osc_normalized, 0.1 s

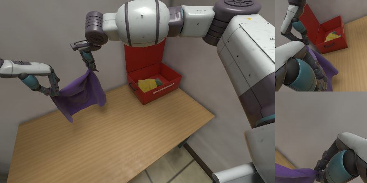R 681 127 1221, 9 5 -100, 84 54 10, 0, tips 21 50 153, 32 64 155, 6 55 151. L 505 267 1223, 2 -3 -100, -68 73 -4, 0, tips 21 -49 153, 30 -62 155, 5 -59 154. Base. Head -12 45. Camera 116 -18 1545, 69 -15 -71, -21 -98 0

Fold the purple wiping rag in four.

[0.000, 0.000, 0.000, 0.000, 0.000, 0.000, 1.00, 0.000, 0.000, 0.000, 0.000, 0.000, 0.000, 0.000, 0.000, 0.000, 0.000, 0.000, 0.000, 0.000, 0.000, 0.000, 1.00, 0.000, 0.000, 0.000, 0.000, 0.000, 0.000, 0.000, 0.000, 0.000, 0.000, 0.000, 0.000, 0.000, 0.000]
